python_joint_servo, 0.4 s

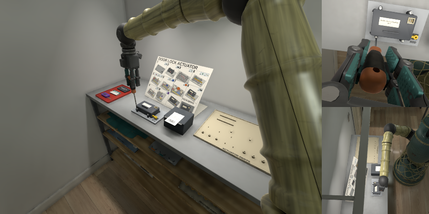R joints 138 6 39 76 -31 -74 95, 826 14 202, 0 -1 -100, -85 -53 0, 30. Torso joints 483. Base. Camera 137 -16 491, 82 -14 -55, -17 -98 0
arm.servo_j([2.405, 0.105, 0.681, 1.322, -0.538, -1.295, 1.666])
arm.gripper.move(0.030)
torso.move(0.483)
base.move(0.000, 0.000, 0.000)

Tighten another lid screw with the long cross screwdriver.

arm.servo_j([2.316, 0.198, 0.873, 1.331, -0.734, -1.370, 0.836])
arm.gripper.move(0.000)
